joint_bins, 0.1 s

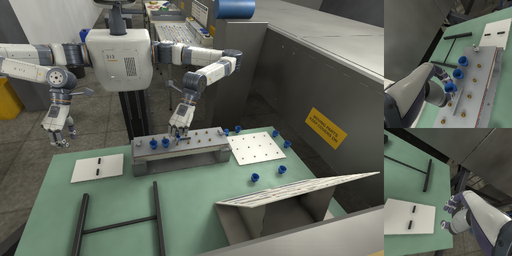R joints 114 52 -111 129 64 -85 101, 485 -208 165, -1 1 -100, 92 -38 -1, 26, tips 15 27 125, 24 67 125, 6 68 125, -10 40 66, -21 39 60. L joints 94 62 -90 114 84 -56 14, 532 198 162, 0 0 -100, -76 64 0, 19, tips 16 -30 124, 23 -64 125, 6 -63 125, -10 -42 56, -22 -42 51. Torso joints 631. Base. Camera 1084 97 690, -73 21 -65, 24 97 5

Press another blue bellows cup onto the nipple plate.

128 128 128 128 128 128 128 70 128 128 128 128 128 128 128 128 128 128 128 128 128 128 128 128 128 128 128 128 128 128 10 128 126 127 128 128 128 128 128 128 128 128 128 128 128 128 128 128 128 128
